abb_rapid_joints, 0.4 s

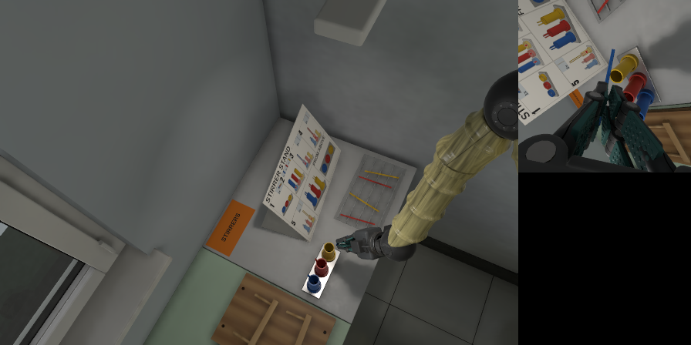R joints 134 30 -1 133 8 35 99, 624 -344 234, 57 -2 -82, -58 70 -41, 5. Torso joints 803. Base. Camera 528 32 1467, 33 -34 -88, -86 -49 -13
MoveAbsJ [134.3,30.0,-1.3,132.6,7.6,34.8,98.6], vmax, fine, tool0;
g_MoveTo 4.9;
Set_torso [802.7];
Set_base [0.0,0.0,0.0];

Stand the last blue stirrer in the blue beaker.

MoveAbsJ [127.1,34.5,16.0,133.5,19.9,46.8,117.6], vmax, fine, tool0;
g_MoveTo 0.0;
Set_base [0.2,0.0,0.0];
